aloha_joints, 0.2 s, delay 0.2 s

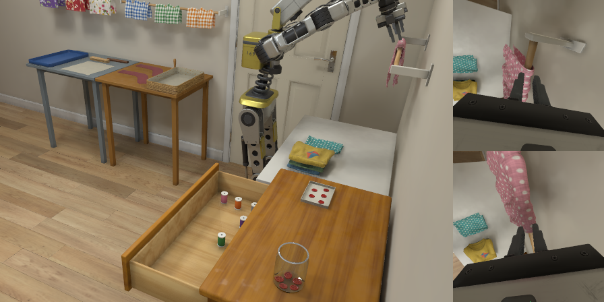R joints 127 7 -101 46 -74 87 -51, 600 -66 1338, 47 7 -88, 88 -3 47, 17. L joints 129 18 -106 50 -69 84 -62, 607 148 1341, 46 -10 -88, 88 -3 47, 19. Torso joints 480. Base. Camera 571 -1969 1644, -33 82 -46, 92 39 5
[2.246, 0.316, -1.849, 0.871, -1.205, 1.473, -1.086, 0.17, 2.212, 0.125, -1.765, 0.796, -1.286, 1.512, -0.885, 0.16, 0.480, 0.000, 0.000, 0.000]

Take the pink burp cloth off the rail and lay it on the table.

[2.243, 0.318, -1.850, 0.880, -1.207, 1.468, -1.080, 0.17, 2.208, 0.129, -1.767, 0.801, -1.288, 1.507, -0.885, 0.16, 0.480, 0.000, 0.000, 0.000]
